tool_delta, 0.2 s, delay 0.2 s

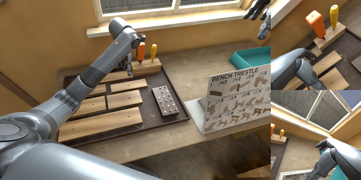R 348 171 364, 0 100 0, 29 0 96, 96, tips 17 -13 122, 29 106 123, 6 107 125, -18 107 121. L -40 466 473, 12 87 -48, 20 -49 -85, 94, tips 17 8 123, 29 -102 124, 6 -103 125, -18 -102 121. Base. Camera 1461, 0 80 60, 100 0 0

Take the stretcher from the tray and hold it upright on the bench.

R499500500 L492489499499500500501t500500500i500500500m500500500r500500500 B500500500
